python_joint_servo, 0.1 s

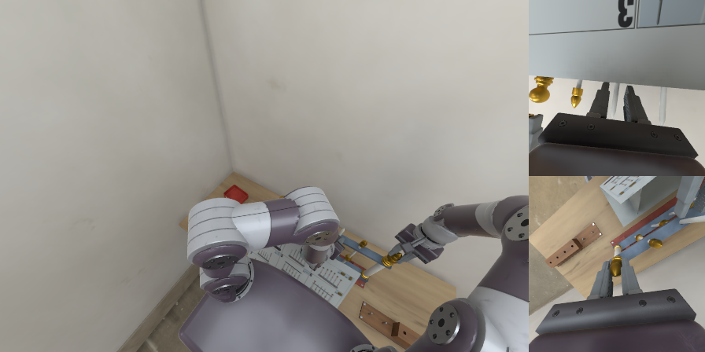R joints 7 30 6 110 4 41 14, 414 -219 340, -12 6 -99, 40 92 1, 19. L joints -43 6 76 91 27 -46 -5, 408 -39 265, 75 -26 -61, 33 94 1, 28. Torso joints 859. Base. Camera 8 41 972, 55 36 -76, 55 -84 0
right.servo_j([0.115, 0.521, 0.113, 1.913, 0.075, 0.724, 0.236])
right.gripper.move(0.019)
left.servo_j([-0.757, 0.108, 1.330, 1.580, 0.470, -0.805, -0.080])
left.gripper.move(0.028)
torso.move(0.859)
base.move(0.000, 0.000, 0.000)

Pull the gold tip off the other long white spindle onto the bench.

right.servo_j([0.258, 0.527, 0.123, 1.905, 0.036, 0.712, 0.204])
right.gripper.move(0.000)
left.servo_j([-0.746, 0.017, 1.374, 1.664, 0.334, -0.817, 0.021])
